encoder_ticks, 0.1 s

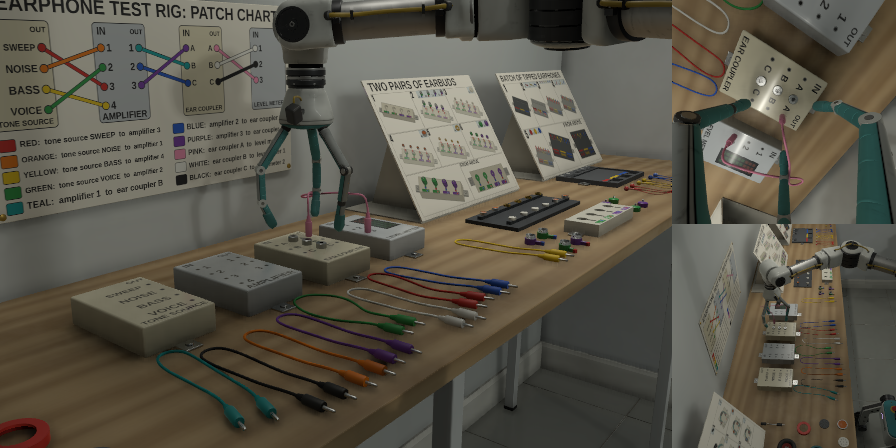R joints 103 30 -100 62 98 -86 32, 763 -264 65, 0 0 -100, 100 -1 0, 104, tips 0 -63 199, 48 28 200, -49 28 199. Torso joints 259. Base. Camera 68 509 318, 62 -75 -25, -77 -64 0
3220,2386,910,2757,3160,1069,2418,104,0,-63,199,48,28,200,-49,28,199,259,0,0,2048

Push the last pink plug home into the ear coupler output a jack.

3219,2378,910,2744,3163,1063,2411,100,0,-56,200,49,29,200,-48,28,199,259,0,0,2048
